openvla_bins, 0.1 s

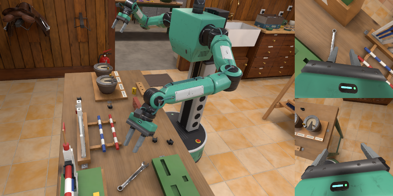R -233 -537 1573, -52 85 12, -63 -47 62, 110. L -64 188 790, -44 90 8, -76 -42 51, 39. Base. Camera 698, 9 -83 -55

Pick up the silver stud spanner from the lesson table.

128 128 128 128 128 128 255 131 145 122 124 127 130 91 128 128 128
